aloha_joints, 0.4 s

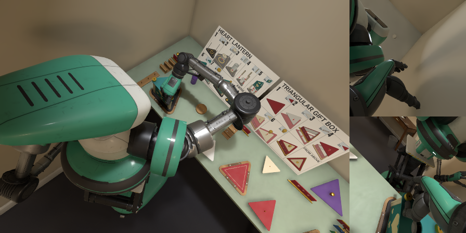R joints 104 53 -103 110 128 -90 -104, 345 -158 131, -2 1 -100, -92 38 2, 12, tips 13 28 106, 23 66 108, 6 45 71, -10 42 63, -22 40 57. L joints -54 14 1 132 20 87 -73, 223 304 240, 53 65 54, 3 62 -78, 96, tips 15 12 123, 21 -106 124, 4 -106 125, -13 -107 122, -28 -104 102. Torso joints 240. Base. Camera -99 -195 945, 40 0 -92, 22 -97 10
[-0.938, 0.240, 0.020, 2.308, 0.349, 1.514, -1.276, 1.00, 0.015, 0.012, 0.123, 0.021, -0.106, 0.124, 0.004, -0.106, 0.125, -0.013, -0.107, 0.122, -0.028, -0.104, 0.102, 1.814, 0.927, -1.798, 1.916, 2.235, -1.573, -1.821, 0.13, 0.013, 0.028, 0.106, 0.023, 0.066, 0.108, 0.006, 0.045, 0.071, -0.010, 0.042, 0.063, -0.022, 0.040, 0.057, 0.240, 0.000, 0.000, 0.000]

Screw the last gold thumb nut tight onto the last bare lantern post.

[-0.938, 0.240, 0.020, 2.308, 0.349, 1.514, -1.277, 1.00, 0.015, 0.012, 0.123, 0.021, -0.106, 0.124, 0.004, -0.106, 0.125, -0.013, -0.107, 0.122, -0.028, -0.104, 0.102, 1.814, 0.928, -1.798, 1.916, 2.236, -1.573, -1.821, 0.00, 0.010, 0.037, 0.105, 0.027, 0.055, 0.106, 0.006, 0.045, 0.070, -0.010, 0.042, 0.063, -0.022, 0.040, 0.058, 0.240, 0.000, 0.000, 0.000]
